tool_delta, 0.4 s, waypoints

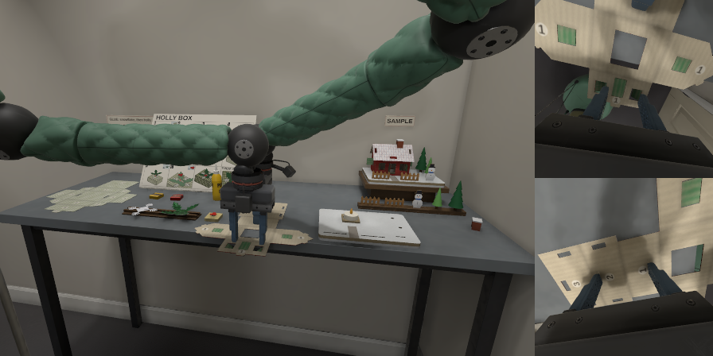R -18 321 750, 0 100 0, -19 0 -98, 80. L -42 306 581, 0 100 0, 98 1 -19, 53. Base. Camera 334, 0 28 96, 100 0 0

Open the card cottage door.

R501500507500500500499 L504528516500500500508 B500500500
